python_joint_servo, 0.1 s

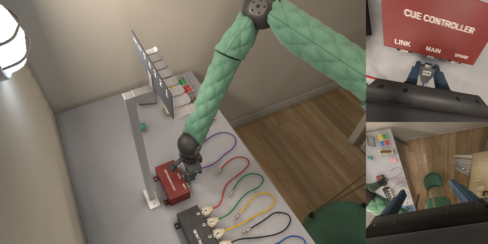R joints 147 20 -109 87 -39 97 -119, 641 27 818, 0 0 -100, 0 -100 0, 110. L joints 109 16 138 106 81 36 156, 513 709 35, 0 0 -100, 100 -9 0, 32. Torso joints 707. Camera -52 1026 1150, 57 -29 -77, -49 -87 -3
right.servo_j([2.558, 0.350, -1.908, 1.517, -0.675, 1.696, -2.078])
right.gripper.move(0.110)
left.servo_j([1.904, 0.280, 2.400, 1.846, 1.414, 0.620, 2.722])
left.gripper.move(0.032)
torso.move(0.707)

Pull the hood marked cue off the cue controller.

right.servo_j([2.558, 0.350, -1.908, 1.516, -0.675, 1.698, -2.079])
left.servo_j([1.958, 0.338, 2.448, 1.847, 1.329, 0.540, 2.755])
left.gripper.move(0.022)
